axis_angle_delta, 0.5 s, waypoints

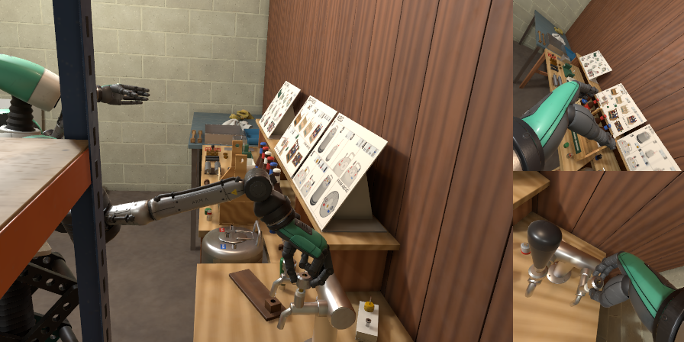R 385 -788 1044, -1 0 -100, 72 -70 0, 23, tips 16 28 124, 24 67 125, 6 66 124, -10 43 56, -22 42 51. L 474 147 1277, 72 -69 -8, -69 -72 2, 96, tips 15 12 123, 21 -106 124, 4 -106 125, -13 -107 122, -28 -104 102. Base. Camera -160 -1253 1494, 62 72 -31, 77 -64 6

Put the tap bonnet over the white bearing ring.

right position: -0.2 0.3 -0.7; gripper: 0.8; thumb: 0.1 1.4 -0.4; index: -0.1 -0.8 -0.2; middle: 0.0 -0.6 -0.2; ring: 0.0 0.0 0.0; little: 0.0 0.0 0.0
left position: 0.0 0.0 0.0
